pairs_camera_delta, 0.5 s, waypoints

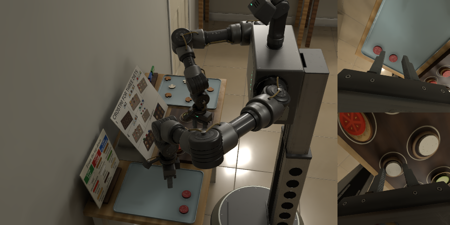R 153 86 1882, 6 76 65, -80 -35 48, 43. L 2 274 1546, 5 76 65, -14 -64 76, 42. Base. Camera 1346, -5 -76 -65

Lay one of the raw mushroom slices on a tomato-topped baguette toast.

R: position x=-6 y=-47 z=+12 rotation rx=+0.0 ry=-0.3 rz=-0.4 | L: position x=+0 y=+0 z=+0 | base forward=+0 left=+0 turn_left=+0.0
